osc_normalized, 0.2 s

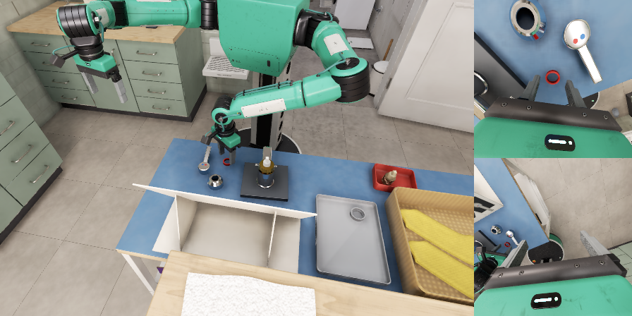R 699 -241 301, 0 0 -100, 0 -100 0, 110. L 556 83 36, 0 1 -100, -42 -91 -1, 54. Camera 1162 432 759, -61 -31 -72, -44 90 -1

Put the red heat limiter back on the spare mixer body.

[0.000, 0.000, 0.000, 0.000, 0.000, 0.000, -1.00, 0.004, 0.000, -0.085, 0.000, 0.000, 0.000, 0.03]
